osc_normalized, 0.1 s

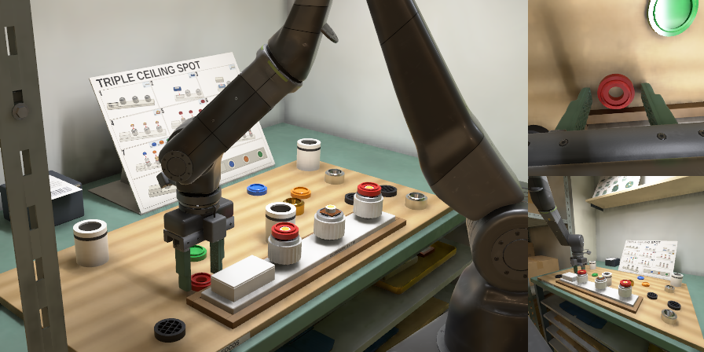R 471 213 33, 0 0 -100, 9 -100 0, 59. Base. Camera -293 792 574, 68 -64 -36, -68 -73 1

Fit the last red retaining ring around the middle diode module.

[-0.002, 0.001, -0.007, 0.000, 0.000, 0.000, 0.40, 0.000, 0.000, 0.000]
